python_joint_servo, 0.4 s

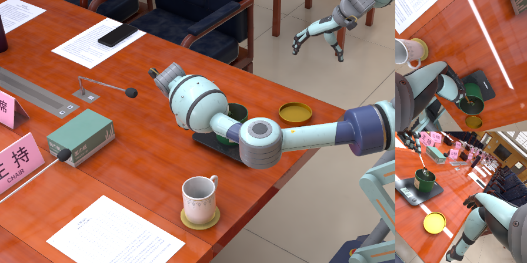R joints 100 40 -89 129 -115 82 -104, 465 -73 965, -1 0 -100, 97 26 -1, 96, tips 15 -21 117, 21 115 119, 4 116 120, -13 115 117. L joints 85 50 -78 66 108 -91 113, 616 301 919, 3 -87 -49, 13 -48 87, 0, tips 15 -41 124, 19 -52 125, 7 -45 63, -10 -44 56. Torso joints 314. Camera -331 1417 2041, 51 -59 -63, -78 -62 -5
right.servo_j([1.746, 0.702, -1.547, 2.251, -2.010, 1.426, -1.810])
right.gripper.move(0.096)
right.move_thumb(0.015, -0.021, 0.117)
right.move_index(0.021, 0.115, 0.119)
right.move_middle(0.004, 0.116, 0.120)
right.move_ring(-0.013, 0.115, 0.117)
left.servo_j([1.479, 0.874, -1.368, 1.157, 1.879, -1.595, 1.977])
left.gripper.move(0.000)
left.move_thumb(0.015, -0.041, 0.124)
left.move_index(0.019, -0.052, 0.125)
left.move_middle(0.007, -0.045, 0.063)
left.move_ring(-0.010, -0.044, 0.056)
torso.move(0.314)

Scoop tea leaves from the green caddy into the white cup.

right.servo_j([1.743, 0.702, -1.550, 2.253, -2.015, 1.425, -1.808])
right.move_thumb(0.015, -0.022, 0.118)
right.move_index(0.021, 0.116, 0.119)
left.servo_j([1.551, 0.829, -1.459, 1.294, 1.719, -1.602, 2.159])
left.move_thumb(0.025, -0.060, 0.115)
left.move_index(0.019, -0.034, 0.116)
torso.move(0.316)
